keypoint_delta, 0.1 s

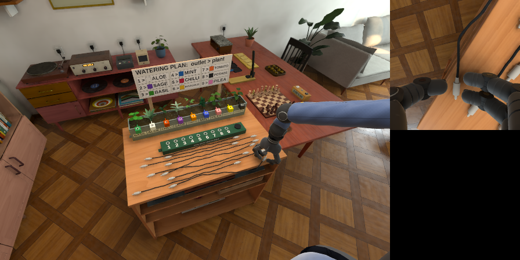R 409 890 597, 3 100 1, -72 1 69, 22, tips 0 -23 159, 15 22 160, -15 22 160. Base. Camera 921, 0 73 69, 100 0 0

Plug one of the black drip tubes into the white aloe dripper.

R497512504496500504503500497t500501500i500500500m500500500 B500500500
